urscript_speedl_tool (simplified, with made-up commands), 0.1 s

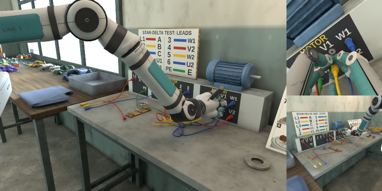R 312 303 826, 73 13 67, -9 99 -9, 7, tips 0 -8 140, 8 -3 145, 8 9 143, -10 11 144, -9 -5 145. Camera 403, 0 31 95, 100 1 0

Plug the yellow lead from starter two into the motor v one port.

speedl(in_tool([0.000, 0.000, 0.000, 0.00, 0.00, 0.00]), a=5)
rq_move(245)
set_thumb([0.000, 0.000, 0.000])
set_index([0.000, 0.000, 0.000])
set_middle([0.000, 0.000, 0.000])
set_ring([0.000, 0.000, 0.000])
set_little([0.000, 0.000, 0.000])
